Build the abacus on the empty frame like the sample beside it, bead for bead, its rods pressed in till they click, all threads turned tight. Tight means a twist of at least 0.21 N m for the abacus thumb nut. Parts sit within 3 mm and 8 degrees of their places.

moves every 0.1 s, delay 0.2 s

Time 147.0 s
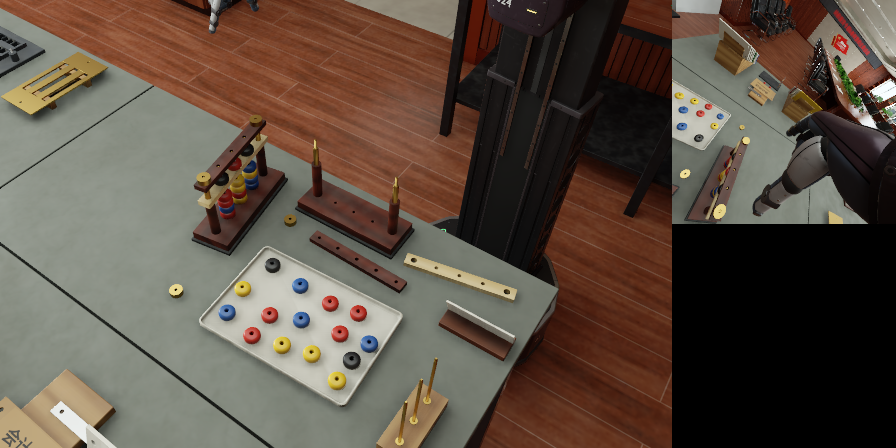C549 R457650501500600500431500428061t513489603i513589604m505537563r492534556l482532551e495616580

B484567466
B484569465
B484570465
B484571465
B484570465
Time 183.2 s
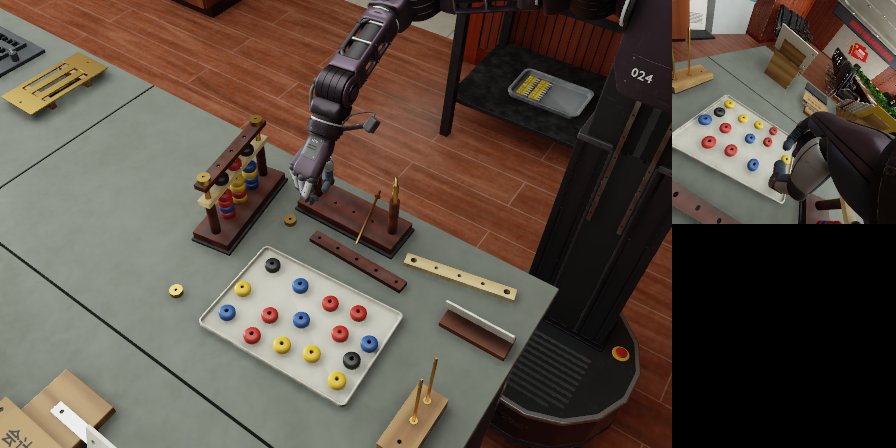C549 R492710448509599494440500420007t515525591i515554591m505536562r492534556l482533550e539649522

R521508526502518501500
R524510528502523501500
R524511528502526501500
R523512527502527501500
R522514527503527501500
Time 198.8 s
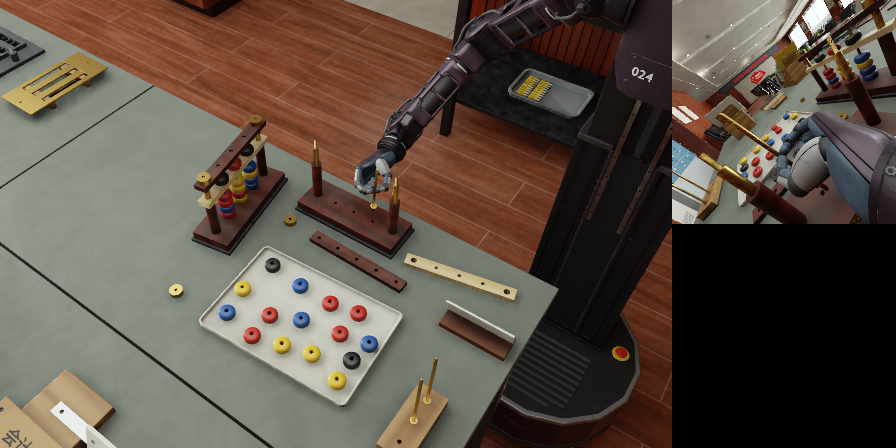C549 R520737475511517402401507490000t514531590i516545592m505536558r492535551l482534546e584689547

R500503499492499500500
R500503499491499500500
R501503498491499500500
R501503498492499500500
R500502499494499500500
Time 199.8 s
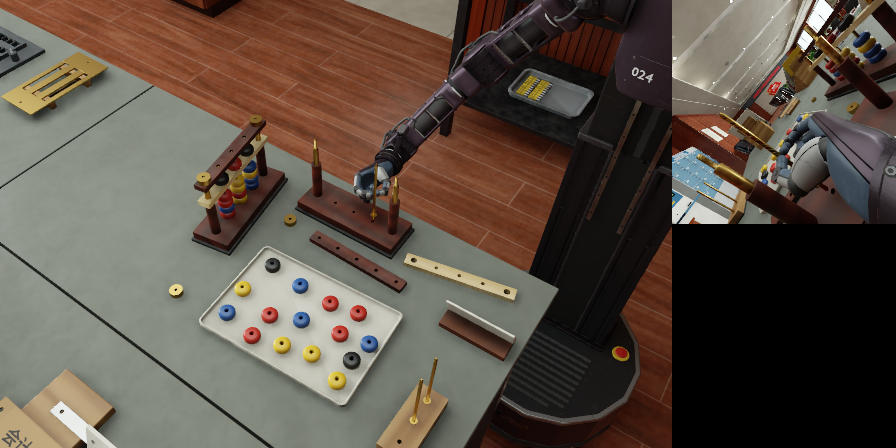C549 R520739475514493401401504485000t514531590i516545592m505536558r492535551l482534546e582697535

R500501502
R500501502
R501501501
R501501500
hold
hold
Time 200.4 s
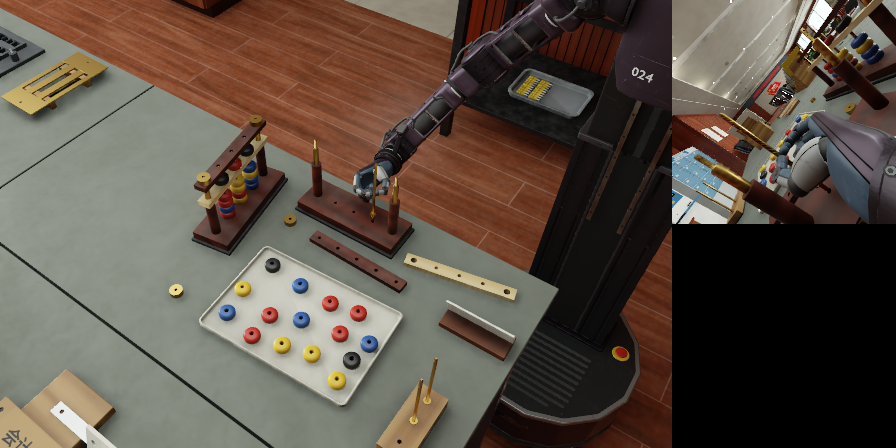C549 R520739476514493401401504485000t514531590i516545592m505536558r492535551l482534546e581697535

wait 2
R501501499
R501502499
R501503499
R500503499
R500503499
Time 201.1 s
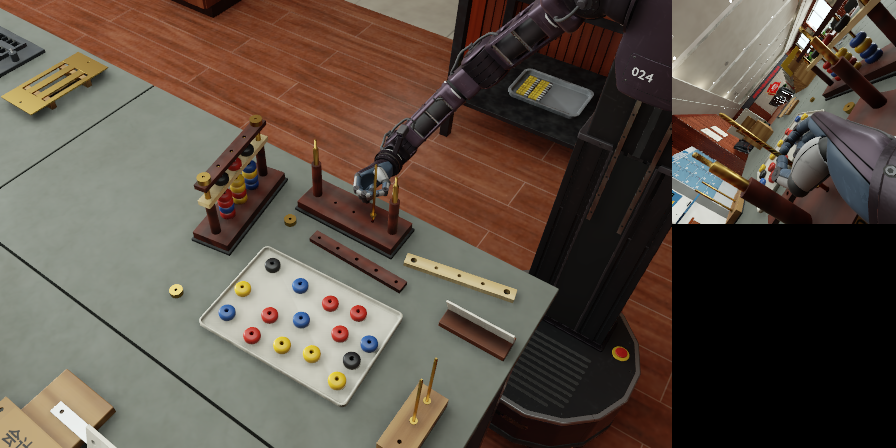C549 R520740476514493401401504485000t514531590i516545592m505536558r492535551l482534546e581697534

R500504498
R501505498
R501504498
R501504499
R501503499
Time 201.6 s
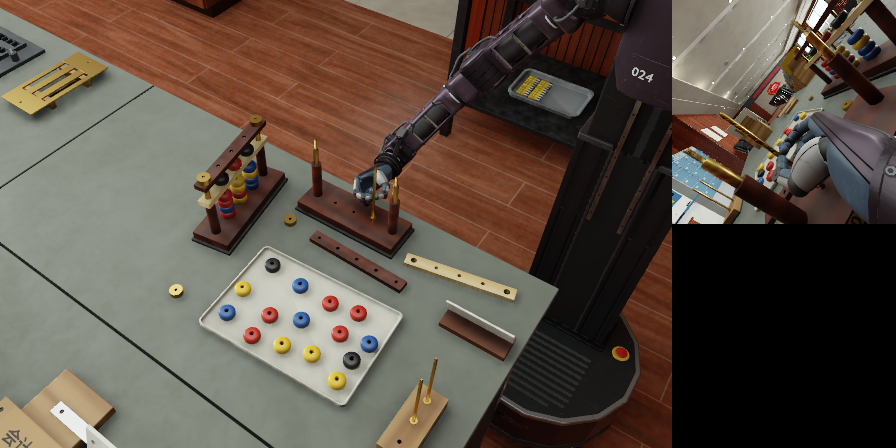C549 R520742476514493401401504485000t514531590i516545592m505536558r492535551l482534546e580698531

hold
hold
hold
Rt501501499i500498499
Rt501500500i500499500
Rt500498500i500502500
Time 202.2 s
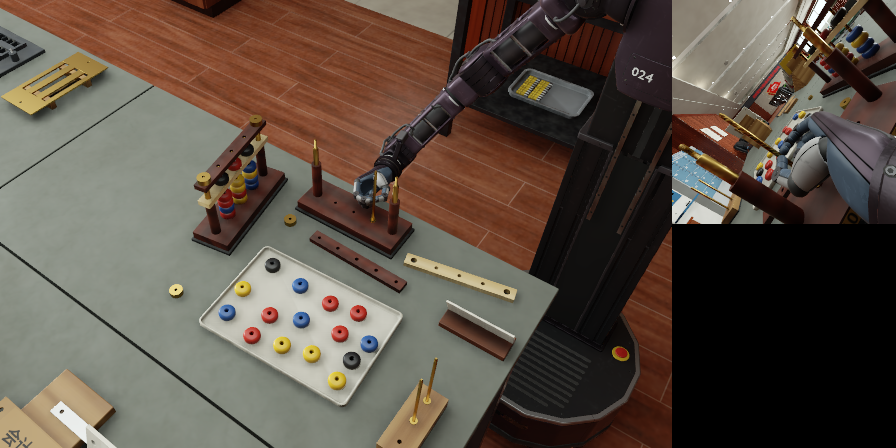C549 R520744476514493401401504485000t514531590i516545592m505536558r492535551l482534546e580699529

Rt500496500i500505500
Rt499492501i499510500m500500501r500500501l500500501
Rt500494500i499508500m500500503r500500502l500499502
Ri499505500l501499502
Rm500500503r500500502l501499502
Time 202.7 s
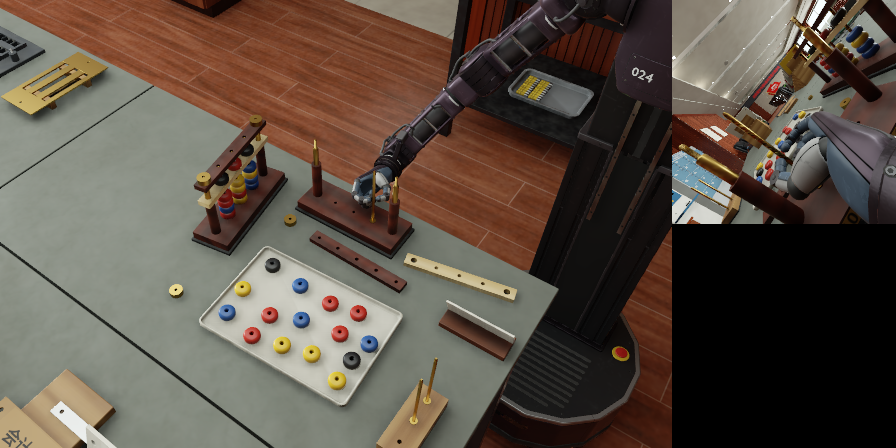C549 R520744476514493401401504485006t514526591i516552592m505536559r492535551l482534546e580699529

R500497504i499500500r500500502
R498493512l500500502
R498484516
R499474512r500499501
R500462507
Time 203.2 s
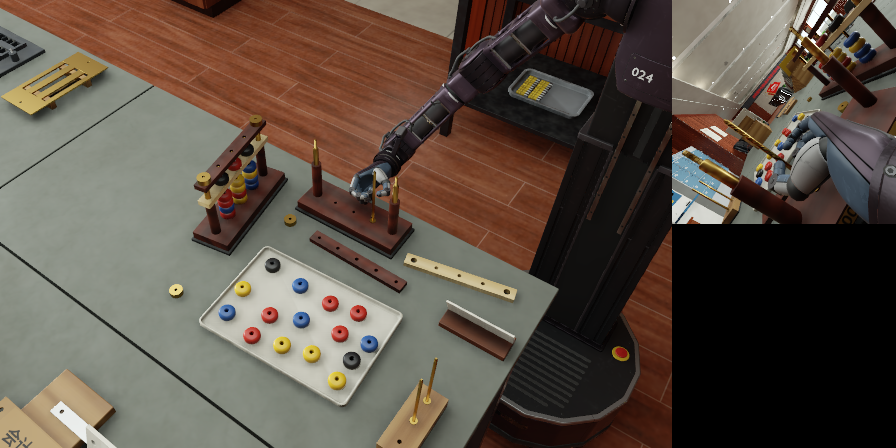C549 R519742479514493401401504485009t515524590i514555592m505536562r492535554l482533549e580698531

R500451504
R500445503
R500444502
R501448501
R501456501
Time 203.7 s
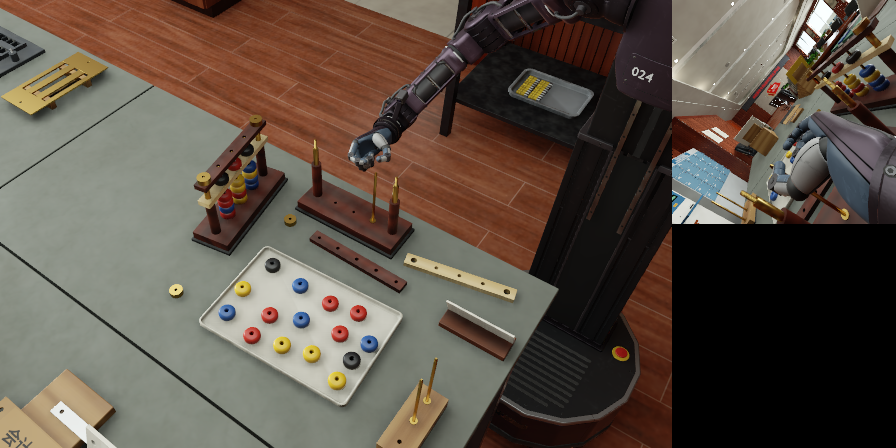C549 R518719483514494401401504485009t515524590i514555592m505536562r492534555l482533550e584686551

R501470500
R500485499
hold
hold
hold
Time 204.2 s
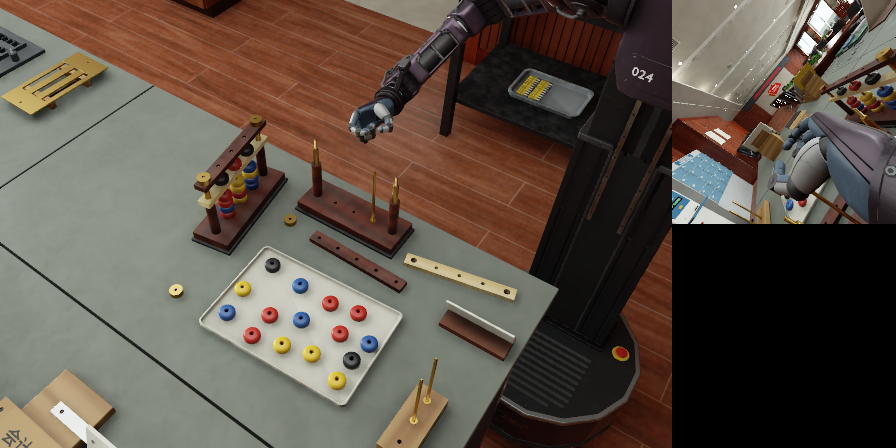C549 R519703484514494401401504485009t515524590i514555592m505536562r492534555l482533550e585675560

R501500499
hold
hold
hold
hold
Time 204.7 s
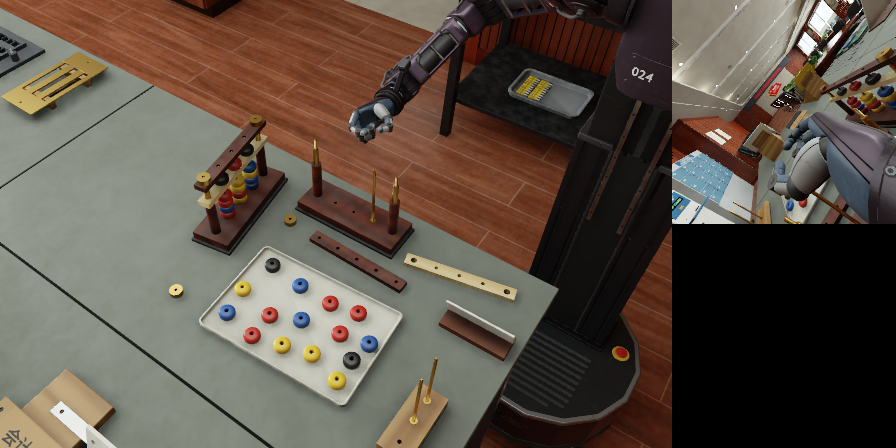C549 R519703484514493401401504485009t515524590i514555592m505536562r492534555l482533550e585675560

hold
hold
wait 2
Rt500499502i499502503
Rt500491509i498511510
Rt500478514i498524513
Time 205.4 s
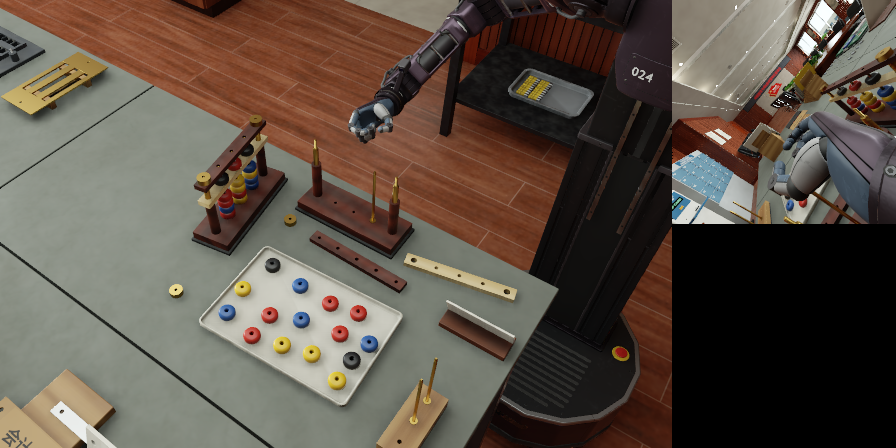C549 R519703484514493401401504485009t515524591i514555592m505536562r492534555l482533550e585675560

Rt501472511i499528508
Rt499476504i500522501
Rt498487499i501510498
Rt498494498
hold
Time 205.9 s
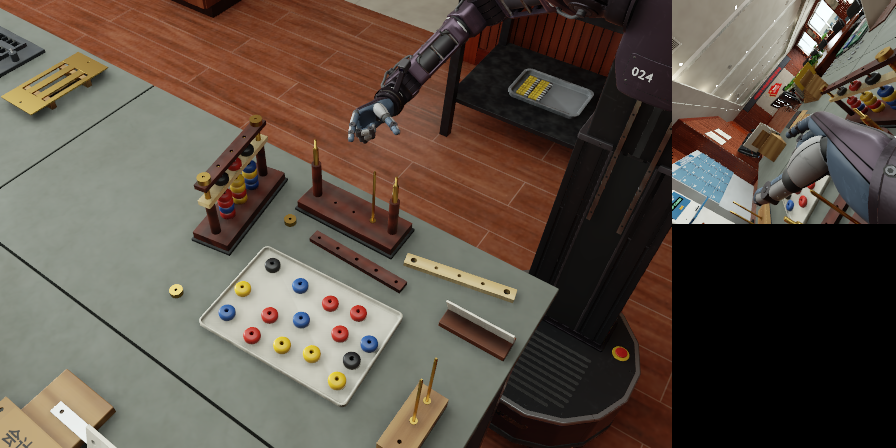C549 R519703484514493401401504485057t514492604i512588604m505536562r492534555l482533550e585675560

Ri500501500
hold
hold
hold
R501499499t500501501i500498501
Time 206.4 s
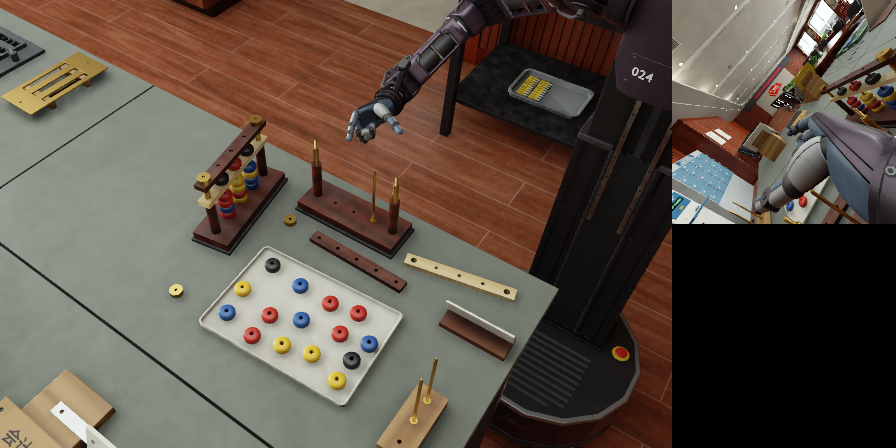C549 R519703484514493401401504485060t513490603i513589604m505536562r492534555l482533550e585675560

R500492499t500518502i500484502e502499502
R500487499t500517501i500489501
R501490499t500513500i500488500
Rt500509499i500490499
Rt500514500i500488500
Rt500515500i500487500
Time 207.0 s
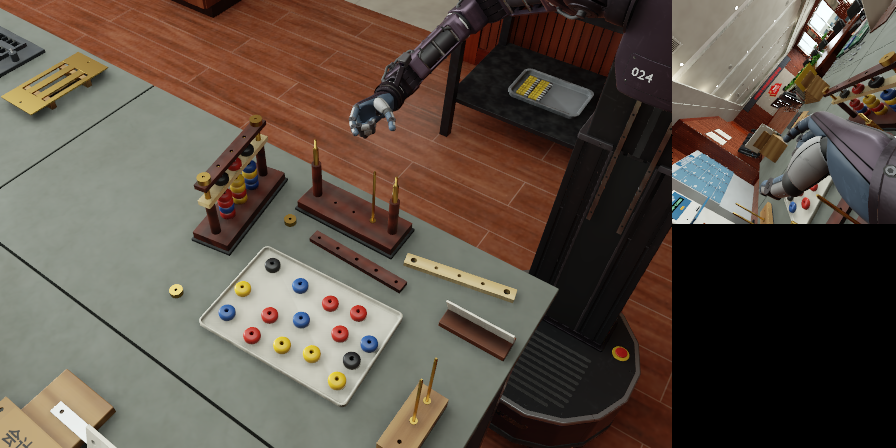C549 R519699484514493401401504485038t513506605i513576605m505536562r492534555l482533550e586674561

Ri500488500
Rt500499500i500496500
Rt500502499i500496499m500500499r500500499l500500499
Rt500503500i500496500m500500501r500500501l501500500 B502505495
Rt500503500r500500501l501500500 B505513485
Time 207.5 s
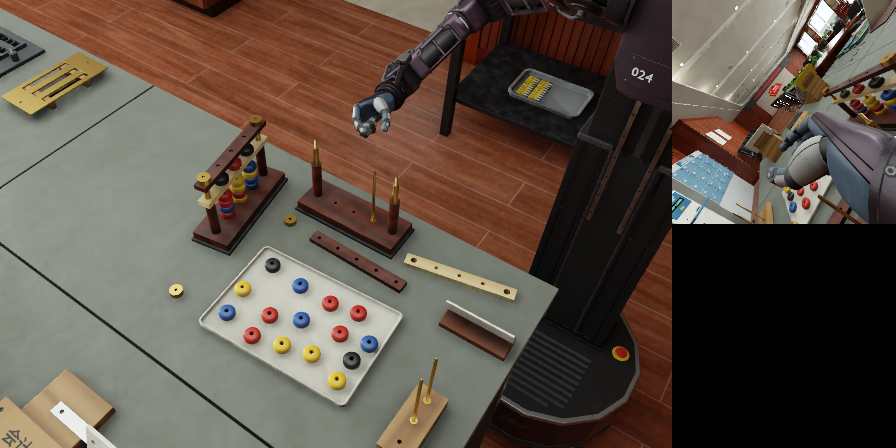C549 R519699484514493401401504485014t513521604i513559605m505536562r492534555l482533550e586674561

Rt500503501m500500501r500500501 B510524474
Rt500504499i500497499m500500499r500500499l500500499 B514534463
R502498495t500501500i500499500m500501500r499500500l499500500 B518542454
B522549446
R499500499l500500501 B525554439
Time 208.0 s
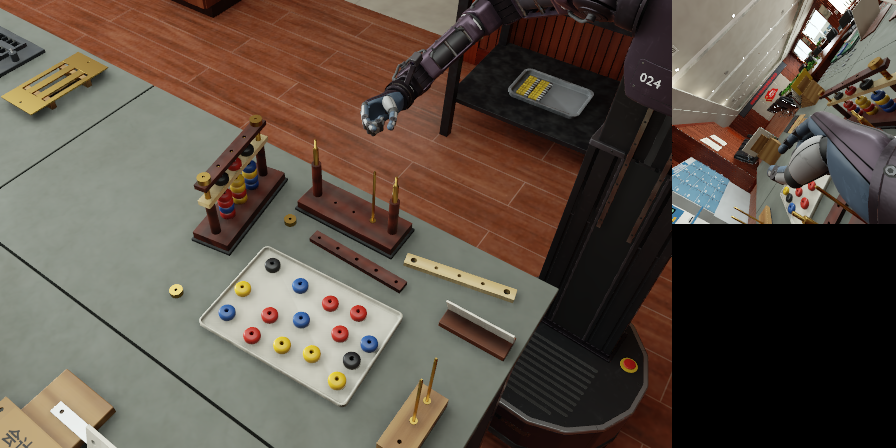C549 R523699485507493401400504492009t513524605i513555605m505536562r492534556l483533550e596674557

B527558434
Rr501500500 B528560432
B527561432
B527559434
B525555438
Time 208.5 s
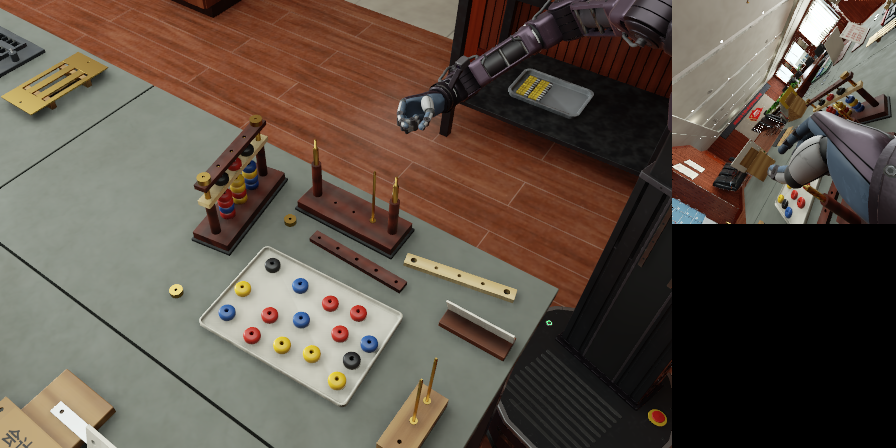C549 R542699485482493402402504518009t513524604i513554605m505537563r492534556l482533550e633674535

B523551443
B520544450
B516536459
B512528469
B507518480
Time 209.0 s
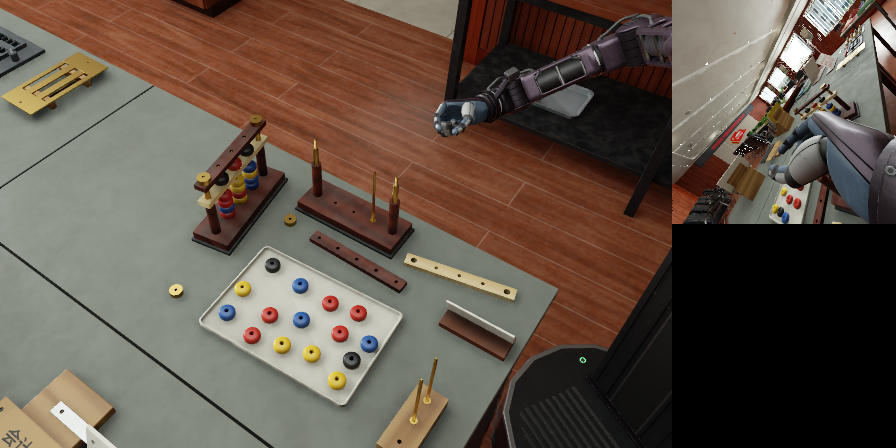C549 R555699482463493408407504537009t513524604i513554605m505537563r492534556l482533550e652674516

B503508491
B504505493
B511509486
B520517474
B528525463
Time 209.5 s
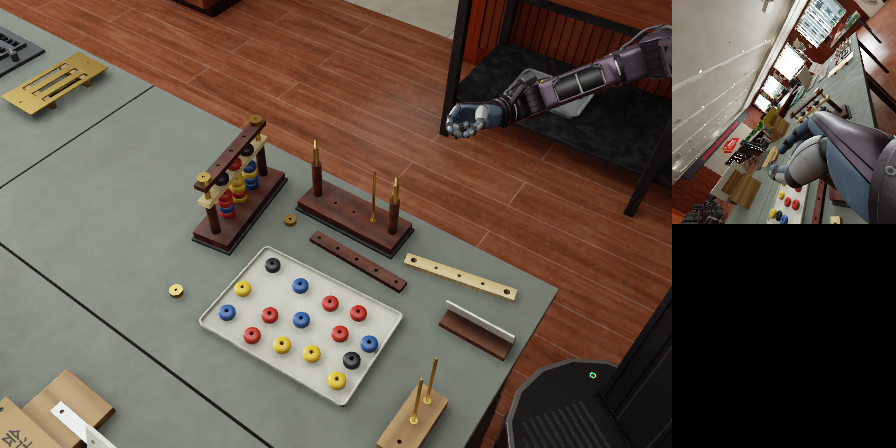C549 R560699482456493410410504544009t513524604i513554605m505537563r492534556l482533550e659674507

B535531453
B541535444
B546538439
B550541434
B552542432
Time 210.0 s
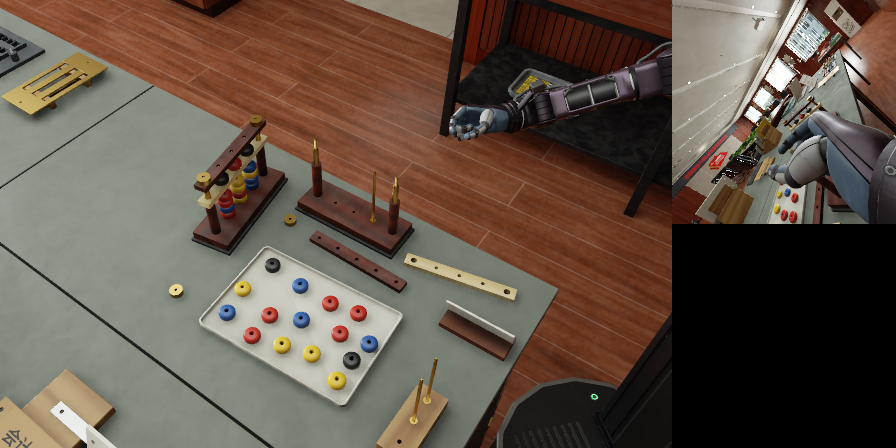C549 R560699480443493418418504557009t513524604i513554605m505537563r492534556l482533550e662674491

B551542432
B549540435
B547538438
B542534445
B536530452
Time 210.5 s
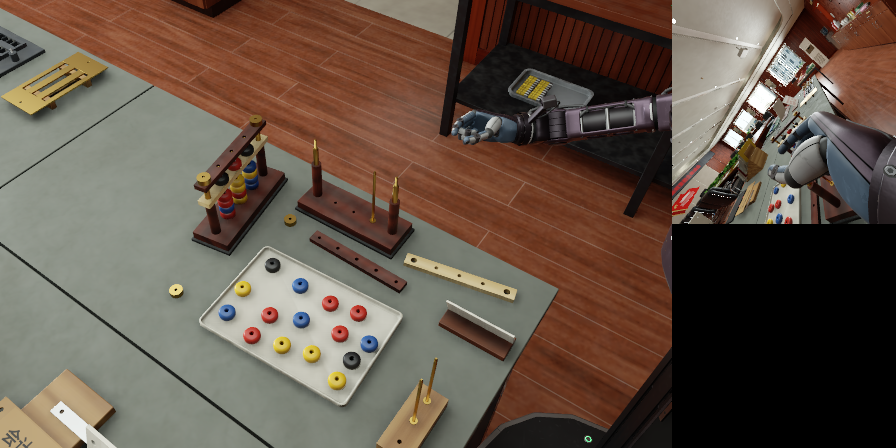C549 R561699478423493437436504577009t513524604i513554605m505537563r492534556l482533550e662674458

B529525461
B520518472
B512511483
hold
hold
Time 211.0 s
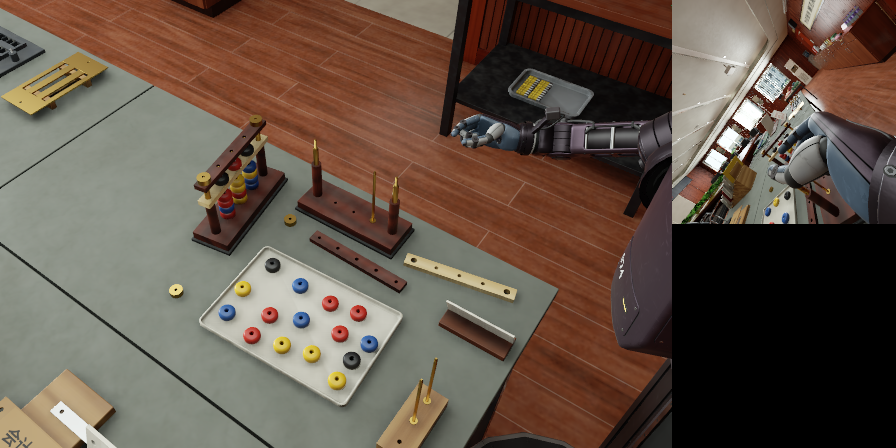C549 R560699477415494448448504585009t513524604i513554605m505537563r492534556l482533550e658674445

hold
hold
hold
hold
hold
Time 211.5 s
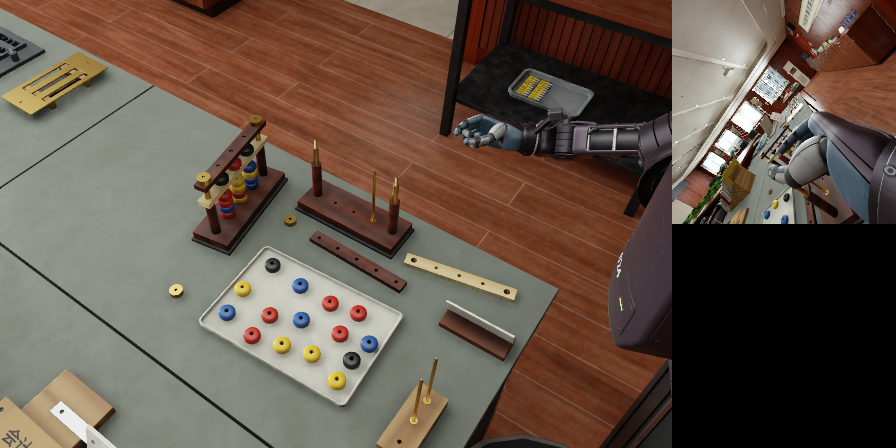C549 R561699477414493449449504586009t513524604i513554605m505537563r492534556l482533550e658674444

hold
hold
R497500498
R492501496501501500500
R485503493
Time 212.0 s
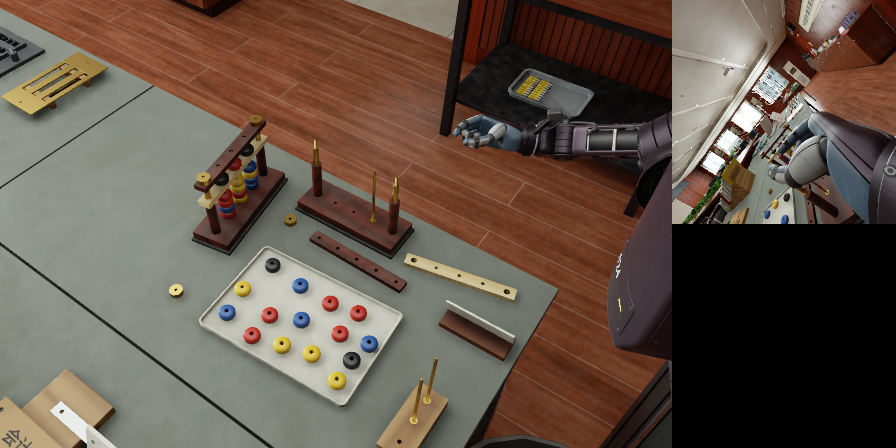C549 R561699477414493449449504586009t513524604i513554605m505537563r492534556l482533550e658674444

R478505489501502500500e489511501
R471506485501502500500e486513501
R464506480e482517500
R458505474502500499500e477519500
R452504467503499498500e473520500
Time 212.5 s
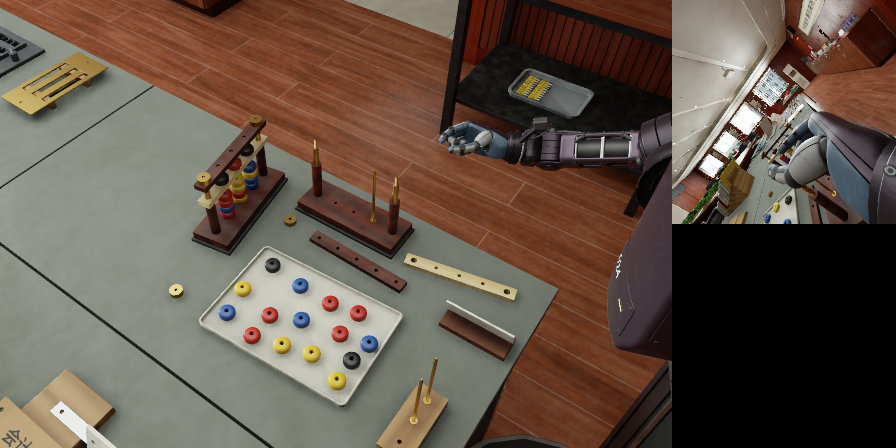C549 R552701473413493451451503587009t513524604i513554605m505537563r492534556l482533550e654679444

R447502459503497497500e468520501
R444498450504493495500
R442493440506489494500
R444488429509485495500
R449483419511480495500e450510504
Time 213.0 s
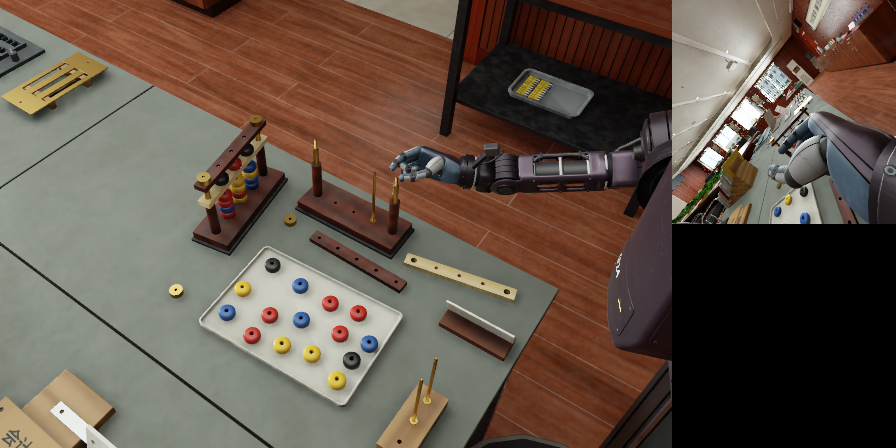C549 R523702451416500445445500584009t513524604i513554605m505537563r492534556l482533550e634692443

R457477411515476496500e447505505
R469473405519471497500e445500505
R482472402522468499500e444495505
R497472403526465502500e443489506
R512475409529463504500e445484506
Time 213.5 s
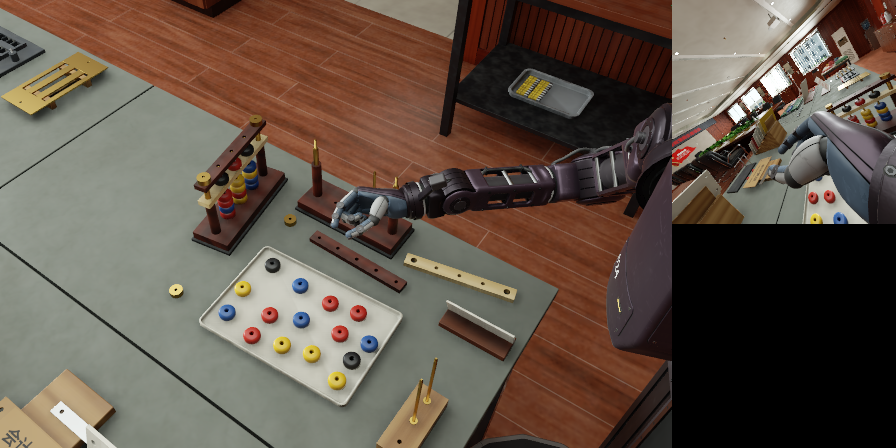C549 R502694411440520422420489559009t513524604i513554605m505537563r492534556l482533550e612696444

R525481418531461507500e446479505
R535488431532460509500e450475504
R542493444532461510500
R545499458532462511500
R545504473530463511500
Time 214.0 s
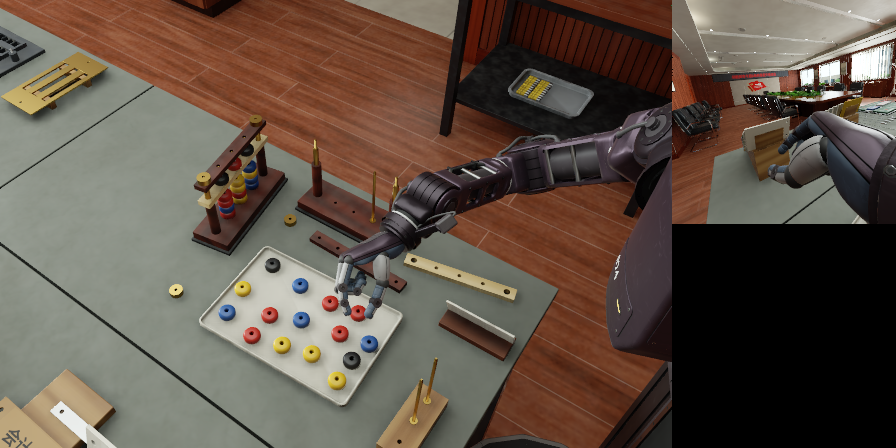C549 R513684364496565424408468478009t513524604i513554605m505537563r492534556l482533550e579685446

R542507485528465510500e468469501
R537508495526469509500e473470501
R531508501523473508500e477473499
R525507505519477506500e482477499
R519506506515481505500e487481500
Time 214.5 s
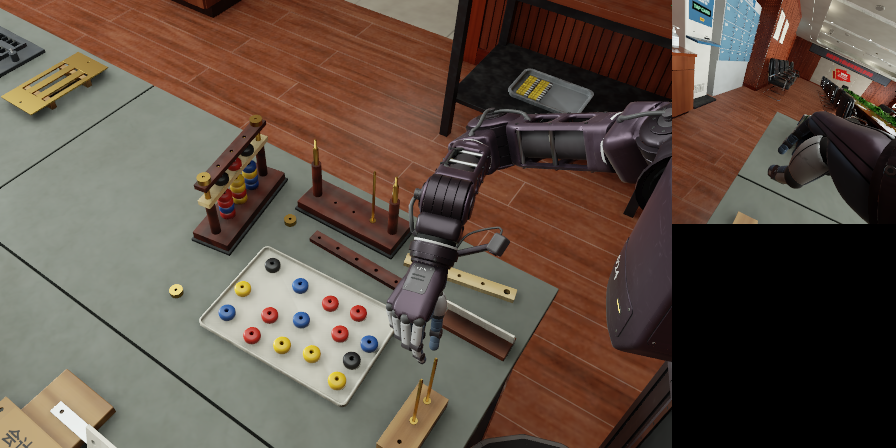C549 R533688355514593467442480421009t513524604i513554605m505537563r492534556l482533550e566673446

R514504506511486503500e491486500
R509503504507492502500e494491499
R504501501504496501500
hold
hold
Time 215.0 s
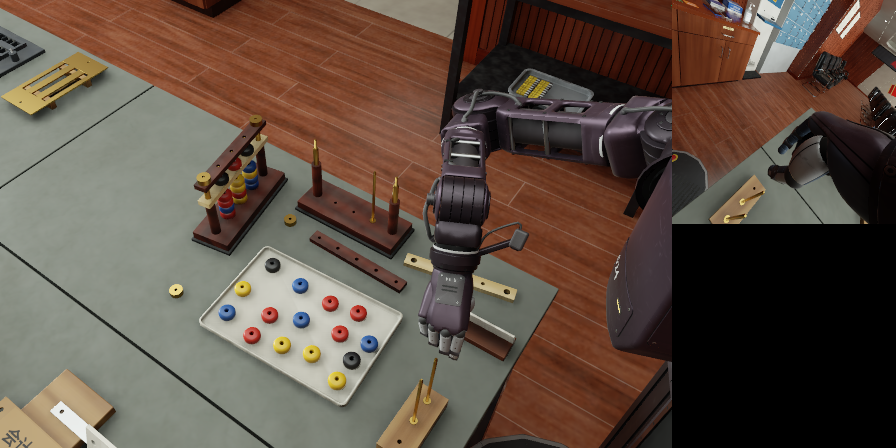C549 R542691359511599496471499404009t513524604i513554605m505537563r492534556l482533550e559664446

hold
R501500499
R499504499
R493516501
R486531502
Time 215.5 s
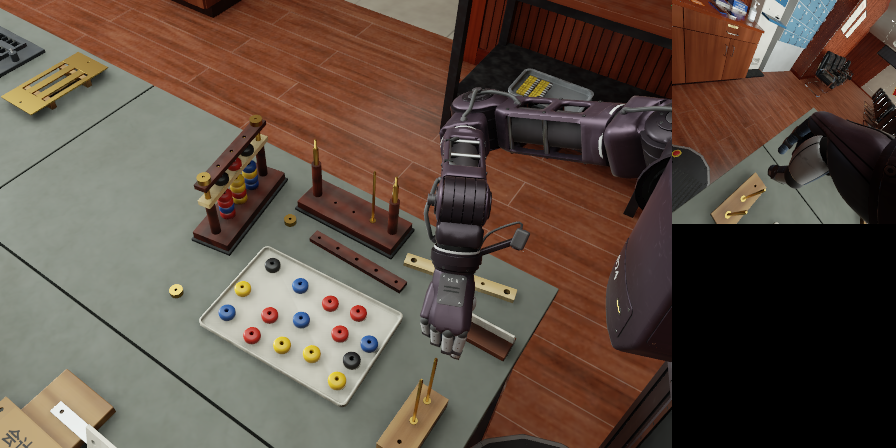C549 R542691359511599497472500404009t513524604i513554605m505537563r492534556l482533550e559664446

R482543504
R481548504
R485545503
R491536501
R496520500
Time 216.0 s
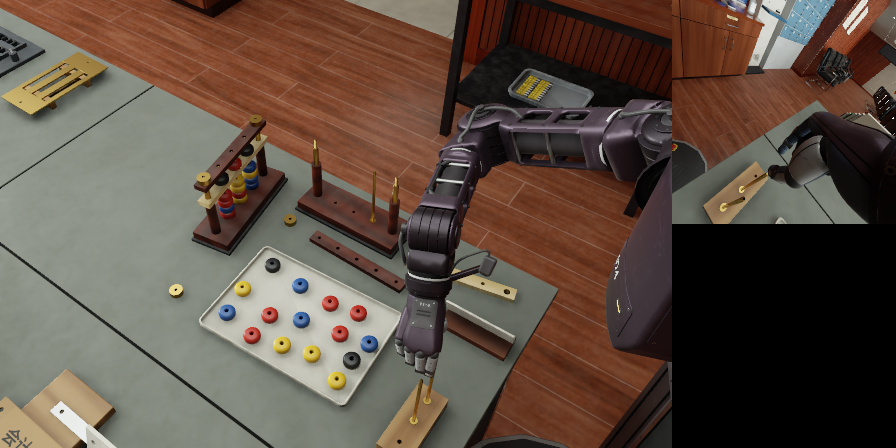C549 R534710362512599496472500404009t513524604i513554605m505537563r492534556l482533550e563671445

R499506499
hold
hold
hold
hold
hold
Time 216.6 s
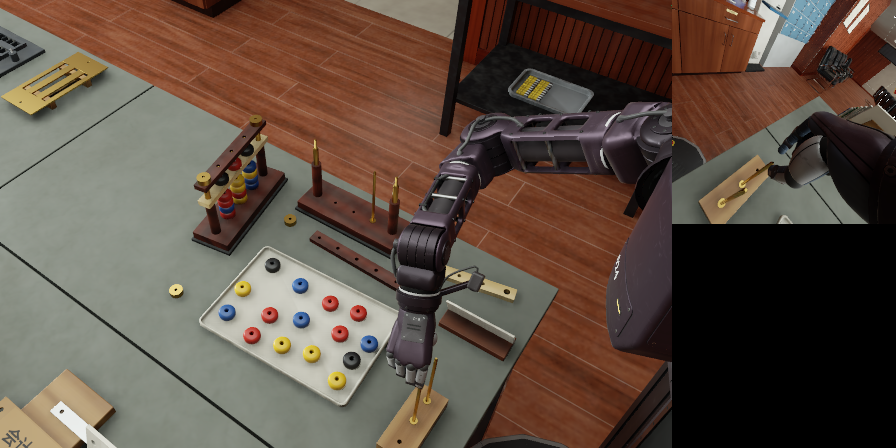C549 R533717362511599496471500404009t513524604i513554605m505537563r492534556l482533550e565675444

R501499498
hold
R501500499
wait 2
R501506499
R501516499
R500526499
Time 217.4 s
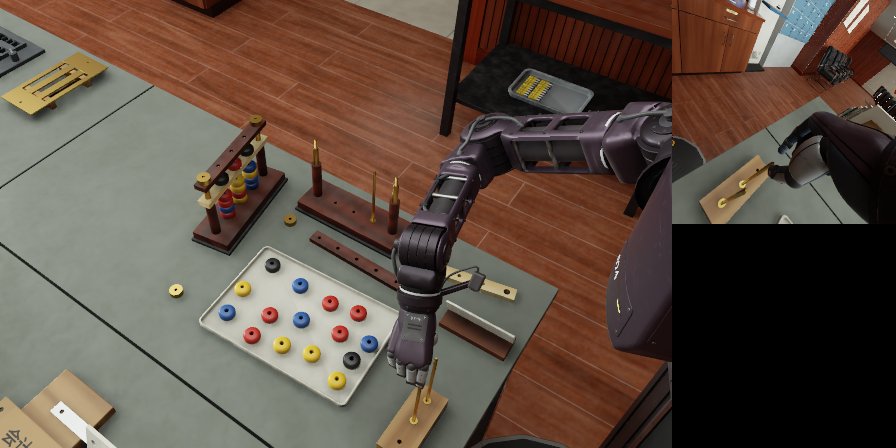C549 R533717362511599496471500404009t513524604i513554605m505537563r492534556l482533550e566676444

R500531499t500501500
R500531499t500503499i500497499m500500499l500500499
R501527499t500505499i500496499m500500498r500500498l500500498
R501518499t500502500i500498500m500499500r499500500l500500499
R500508499t500503500i500498500m500500499r500500498l500500499
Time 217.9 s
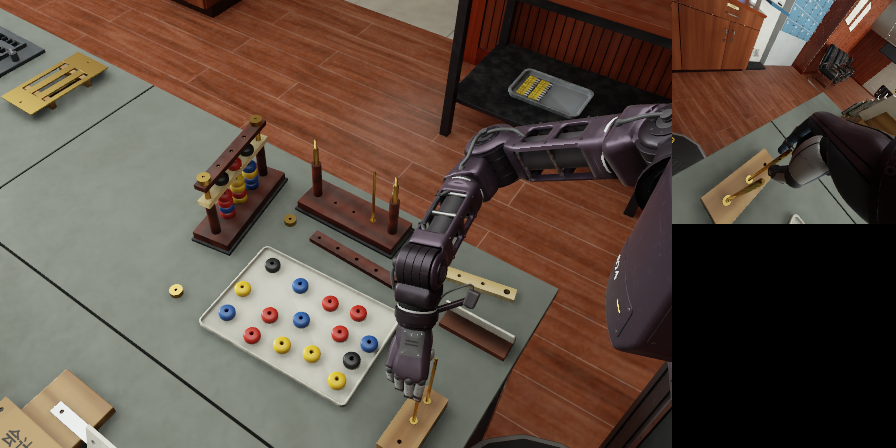C549 R533730362512599496472500404008t513525604i513554605m505537562r492534556l482533550e568681442

Ri500498500m500500498l500501498
Rt500501500i500499500m500500501r500500501l500500501
Rt500502499i500498499m500500499r500501500l501500500
Rt499503501i500497501m500500502r500500502l500499502
Ri500498501l500500501
Ri500498501
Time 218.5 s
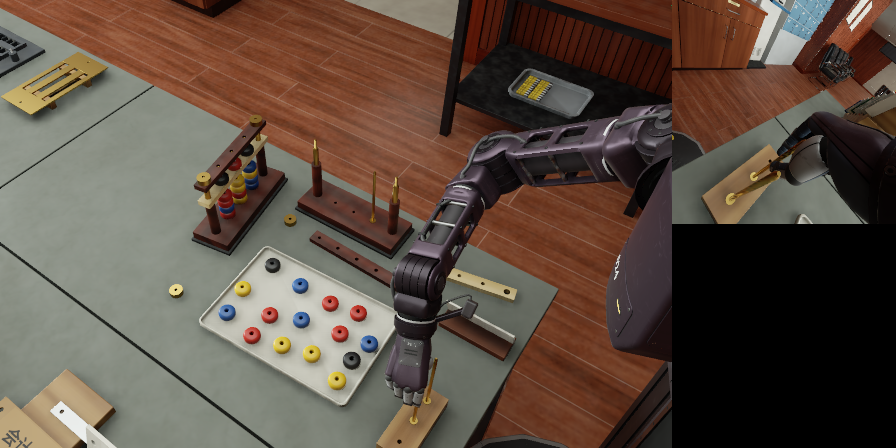C549 R533735362511599496471500404002t513529604i513550605m505536561r492534555l482533549e569683441

Rt500505500i501494500
Rt500506500
Rt501503499i501497499
Rt501506497i501494497m500500498r500500498l500500499
Ri501495497m500500497l500500498
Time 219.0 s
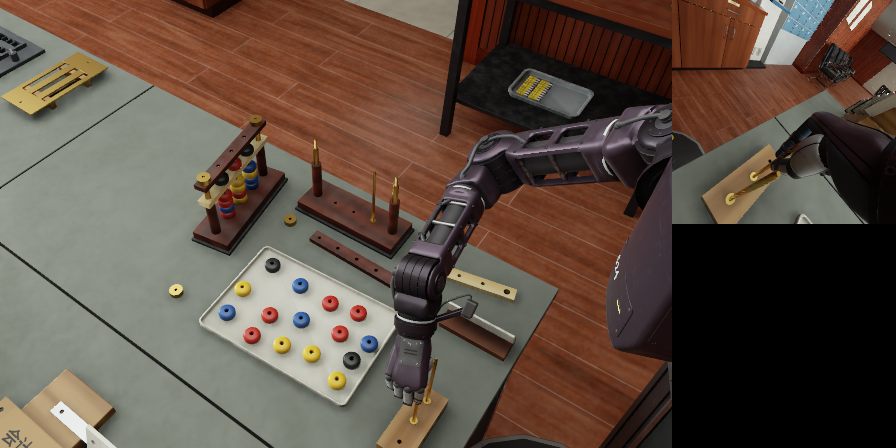C549 R533735362511599496471500404000t512532606i514547606m505537562r492533556l482533550e569682441

Ri500497498r500500497
Rt501507498m500500497l501500498
hold
Rr500500499
Rt500502499i500498499
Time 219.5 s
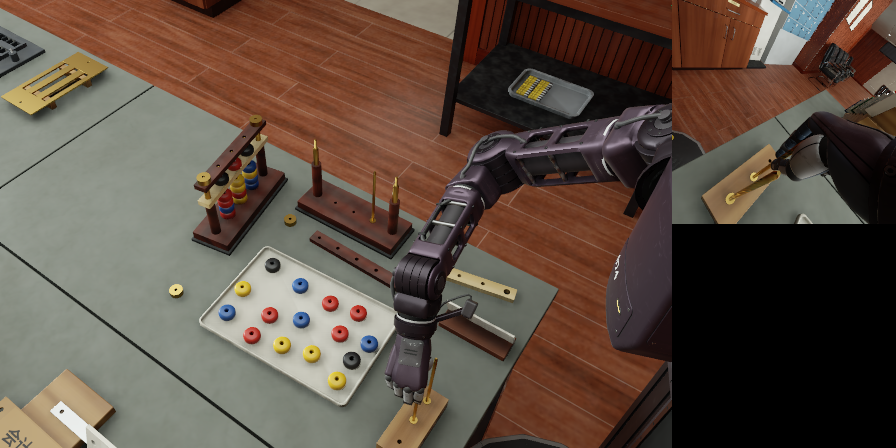C549 R533735362511599496471500404000t512532604i513547606m505537559r492534553l482533548e569683441

Rt500499500i500499500m500500501r500500501l499500501
Rt500497500i500502500r500500501
Rt500496500i499504500
Rt500496500i499504500
Rm500500501
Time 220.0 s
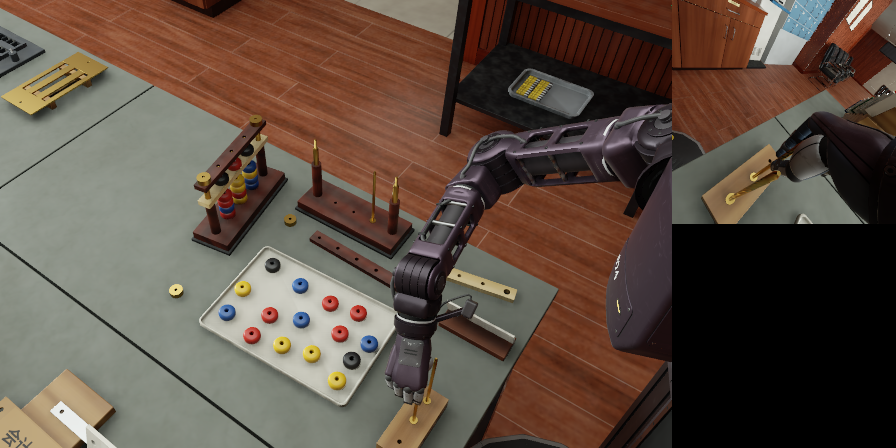C549 R533735362511599496471500404000t512530605i513548606m505537559r492533553l481533548e569683441

Ri500502500m500500502r500500501l501500501
Rr500500502
Rm500500502l501500501
R499500499t500502500i500499500m500500502l500500501
Rt500505500i500494500
Rt500505500
Rt500505500i501494500
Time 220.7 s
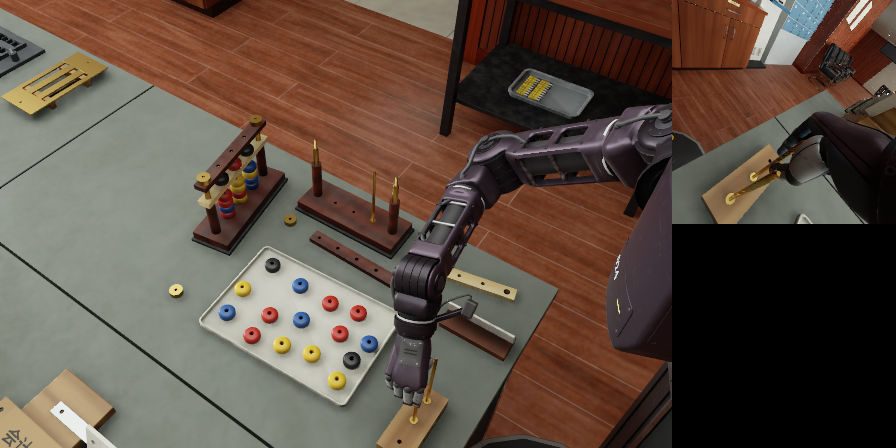C549 R533735362511599496471500404004t512528605i513551606m506537562r492533555l482533549e569682441

Rt500505500i501494499
Rt501504498i501495498
Rt501505498i501494498m500500498r500501498l500500498
Ri501495498m500500497r500500498
Rr500500498
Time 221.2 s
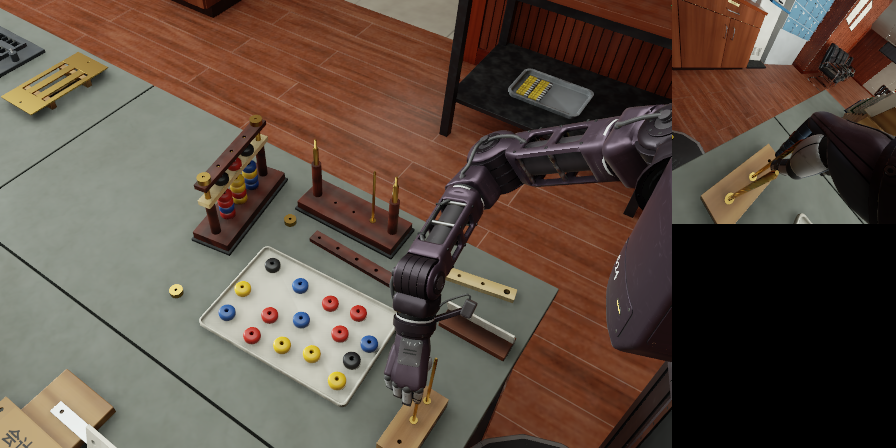C549 R533735362511599496471500404000t512531605i514546606m506537562r492533555l482533550e569682441

Rm500500497r500500498l500501498
R500494499
R500485499
R500479499
R501477499
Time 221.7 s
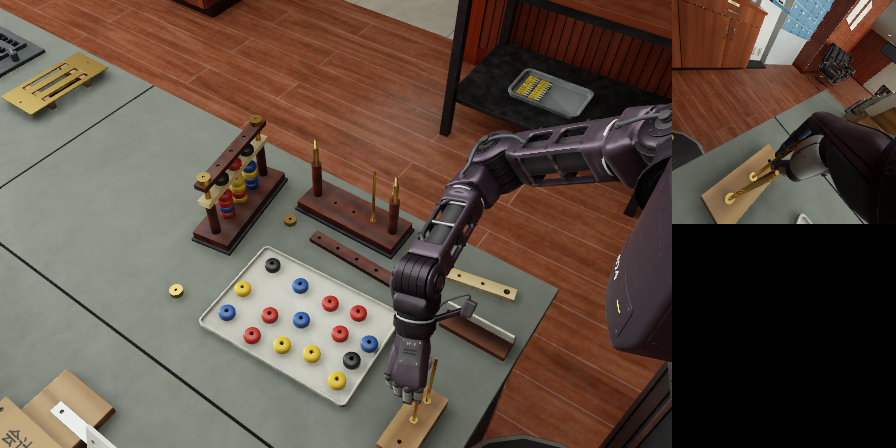C549 R533733362511599496471500404000t513531605i514546606m506537558r492534552l482534547e569681441

R499479507500501499500
R496482520500503499500
R493485533500508500500
R492488542500514500500
R491490547500519500500
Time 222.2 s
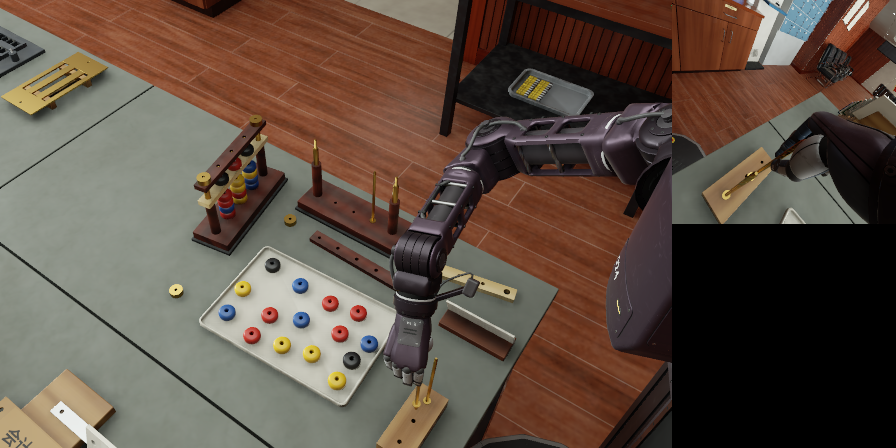C549 R532723366512599496469500405000t513531605i514546606m506537558r492534552l482534546e569677445

R491491548500520500500
R490493548500520500500
R490493548500519500500e527482522
R490494548501520500500e525481519
R490494549501520500500
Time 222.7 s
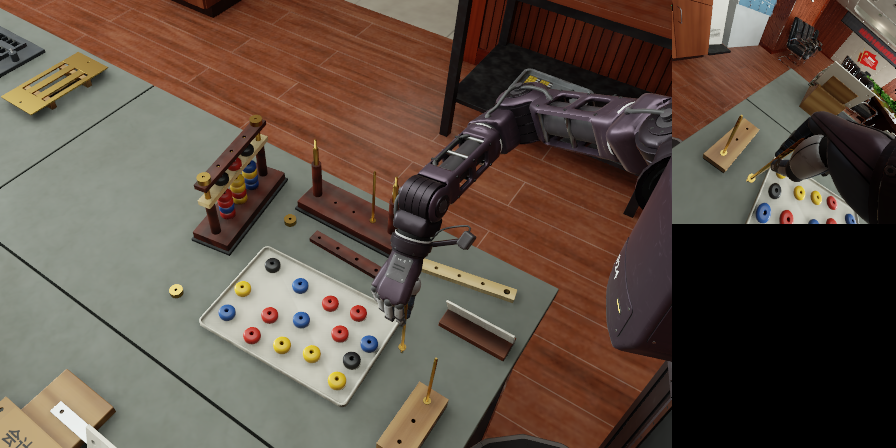C549 R527718391510599492441499419000t513531605i514546606m506537558r492534552l482534546e583670459

R490496549501520500500
R491496548500519500500
R491497548500519500500
R490497549500520500500
R490498549501520500500
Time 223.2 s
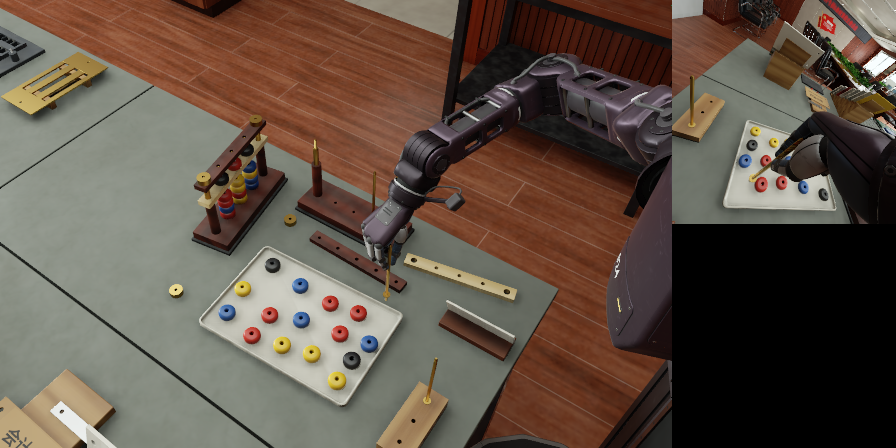C549 R522715417507599489417500445000t513531605i514546606m506537558r492534552l482534546e595661467

R490499549501520500500
R490500548501520500500
R490500549501520500500
R491502548500519500500
R491504548500519500500
